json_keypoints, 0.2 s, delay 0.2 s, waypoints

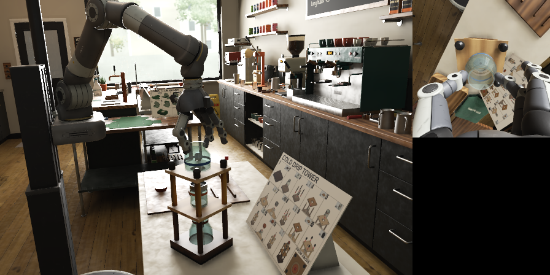R 417 -517 1141, 2 1 -100, 90 43 2, 58, tips 0 -42 175, 30 94 177, 0 39 177, -30 95 176. Base. Camera 119 -1527 1427, 30 92 -25, 95 -32 -4
{"arm": {"points": [415.6, -517.9, 1261.1, 382.5, -533.8, 1140.4, 452.5, -500.0, 1141.8], "thumb": [0.0, -41.8, 175.2], "index": [30.3, 94.2, 176.7], "middle": [0.0, 39.2, 177.5], "ring": [-30.3, 94.5, 176.3]}, "base": [0.0, 0.0, 0.000]}

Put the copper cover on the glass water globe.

{"arm": {"points": [415.5, -518.3, 1263.5, 376.1, -537.0, 1142.5, 459.3, -496.9, 1144.5], "thumb": [0.0, -48.7, 175.3], "index": [30.3, 117.8, 162.9], "middle": [0.0, 46.5, 177.5], "ring": [-30.3, 119.1, 161.4]}}
